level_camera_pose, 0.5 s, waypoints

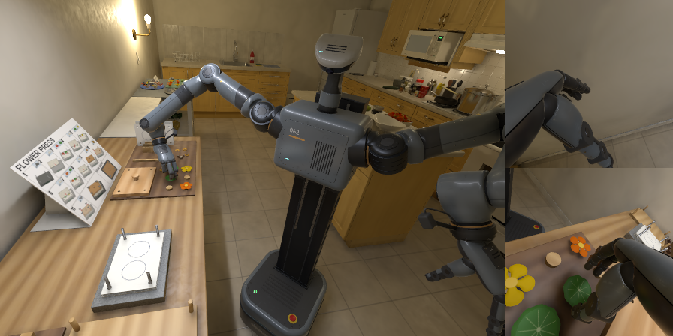R -340 636 937, 0 100 0, 55 0 -83, 61, tips 17 8 124, 27 85 125, 6 86 125, -13 40 67. L 444 432 251, 0 100 1, -42 -1 91, 96, tips 17 13 122, 29 -106 123, 6 -107 125, -18 -107 121. Camera 1548, 4 53 85, 100 -8 0
R415659484500600500555500417061t500500500i500500500m500500500r500500500 L611608313500600501458499591096t500500500i500500500m500500500r500500500

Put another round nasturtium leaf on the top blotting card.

R415664484500600500555500417061i500501500
